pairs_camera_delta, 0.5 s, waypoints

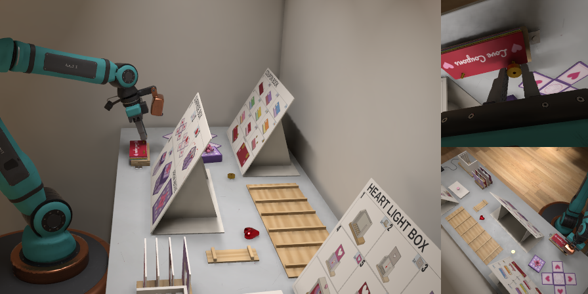R -272 -42 1937, 26 89 38, -12 -36 92, 23. Base. Camera 727, 3 -93 -36

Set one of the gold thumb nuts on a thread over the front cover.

position x=+0 y=+9 z=+4 grip=+10 | base forward=+0 left=+0 turn_left=+0.0
